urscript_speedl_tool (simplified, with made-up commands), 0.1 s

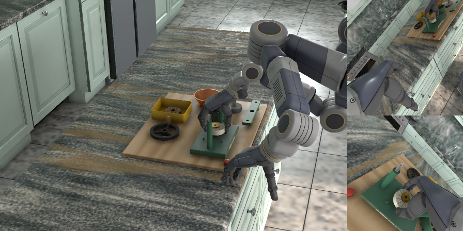R 117 912 1612, 0 100 0, -99 0 14, 51, tips 17 12 125, 24 78 125, 6 79 125, -10 43 56, -22 42 51. L 170 781 1088, 0 100 0, 73 0 -68, 96, tips 15 12 123, 21 -105 124, 4 -106 125, -13 -107 122, -28 -104 102. Base. Camera 1865, -1 47 88, 100 3 0

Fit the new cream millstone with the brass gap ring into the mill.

right: speedl(in_tool([0.000, -0.006, 0.027, 0.00, 0.00, 0.00]), a=5)
right: rq_move(159)
right: set_thumb([0.000, 0.000, 0.000])
right: set_index([0.000, 0.000, 0.000])
right: set_middle([0.000, 0.000, 0.000])
right: set_ring([0.000, 0.000, 0.000])
right: set_little([0.000, 0.000, 0.000])
left: speedl(in_tool([0.000, 0.000, 0.000, 0.00, 0.00, 0.00]), a=5)
left: rq_move(0)
left: set_thumb([0.000, 0.000, 0.000])
left: set_index([0.000, 0.000, 0.000])
left: set_middle([0.000, 0.000, 0.000])
left: set_ring([0.000, 0.000, 0.000])
left: set_little([0.000, 0.000, 0.000])
set_base([0.000, 0.000, 0.00])
